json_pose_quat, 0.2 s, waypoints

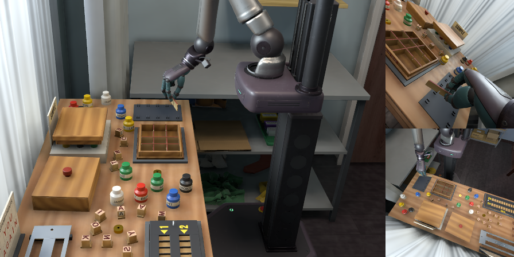R 379 -107 886, 7 2 -100, 95 29 7, 0, tips 15 41 124, 23 54 125, 6 54 125, -10 41 57, -22 41 51. Base. Camera 465 1538 1693, -9 -86 -50, -100 8 5
{"arm": {"position": [0.379, -0.107, 0.886], "rotation": [0.020, 0.593, 0.804, 0.029], "gripper": 0.000, "thumb": [0.015, 0.041, 0.124], "index": [0.023, 0.054, 0.125], "middle": [0.006, 0.054, 0.125], "ring": [-0.010, 0.041, 0.057], "little": [-0.022, 0.041, 0.051]}, "base": [0.000, 0.000, 0.000]}

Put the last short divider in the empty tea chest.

{"arm": {"position": [0.388, -0.077, 0.892], "rotation": [0.016, 0.495, 0.868, 0.031], "thumb": [0.017, 0.056, 0.118], "index": [0.022, 0.046, 0.122], "middle": [0.005, 0.046, 0.121], "ring": [-0.010, 0.042, 0.056], "little": [-0.021, 0.041, 0.051]}, "base": [-0.001, 0.001, 0.000]}
